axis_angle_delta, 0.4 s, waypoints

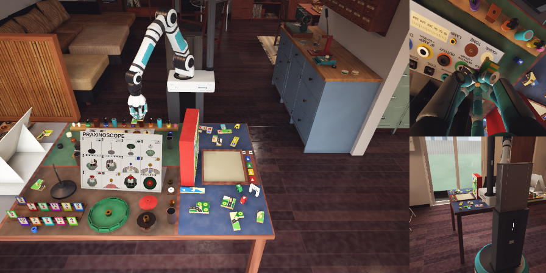R 476 -252 974, 0 0 -100, 44 90 0, 6, tips 0 -11 146, 11 -4 146, 6 9 146, -6 9 146, -11 -4 146. Base. Camera 1865 97 1880, -80 3 -60, 2 100 2

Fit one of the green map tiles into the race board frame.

position: -4.7 13.5 -1.9; rotation: -0.02 -0.02 -1.00 16.6; gripper: 0.0; thumb: 0.0 1.2 -0.7; index: -1.7 0.5 -1.1; middle: -1.0 -1.4 -1.1; ring: 1.0 -1.4 -1.1; little: 1.7 0.5 -1.1
base: 0.0 0.0 0.0
